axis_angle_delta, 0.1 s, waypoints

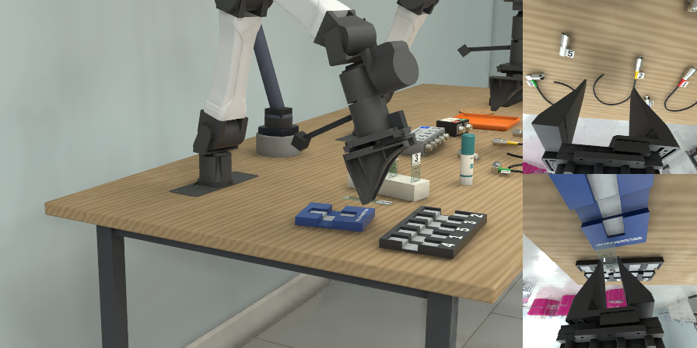R 432 -383 52, 37 -1 -93, -21 97 -10, 25. L 397 294 111, 0 0 -100, 1 100 0, 75. Camera 1033 -1504 393, -57 79 -24, 81 58 0

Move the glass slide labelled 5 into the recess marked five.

right position: 3.9 0.9 -0.3; rotation: -0.84 0.33 -0.43 3.6; gripper: 2.4
